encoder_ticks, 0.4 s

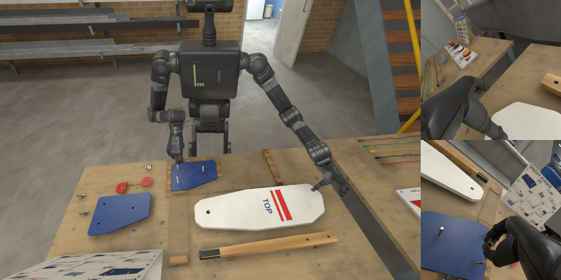R joints -5 19 -29 137 -7 -93 33, 313 -138 122, 0 -1 -100, 100 -1 0, 8, tips 15 35 124, 24 58 125, 7 57 125, -10 43 56, -22 42 51. L joints 21 39 -5 84 5 -86 77, 481 534 112, 14 -3 -99, -22 -97 0, 96, tips 15 12 123, 21 -106 124, 4 -106 125, -13 -107 122, -28 -104 102. Torso joints 364. Base. Camera 926 22 863, -71 -1 -70, -2 100 0
1996,2262,1721,3607,1972,995,2428,8,15,35,124,24,58,125,7,57,125,-10,43,56,-22,42,51,2281,2496,1990,3007,2110,1064,2928,96,15,12,123,21,-106,124,4,-106,125,-13,-107,122,-28,-104,102,364,0,0,2048

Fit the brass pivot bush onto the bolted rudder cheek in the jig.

2075,2187,1570,3542,1939,985,2407,0,16,44,121,23,52,123,6,53,123,-10,42,56,-22,42,51,2281,2496,1989,3008,2110,1064,2928,96,15,12,123,21,-106,124,4,-106,125,-13,-107,122,-28,-104,102,364,0,0,2048
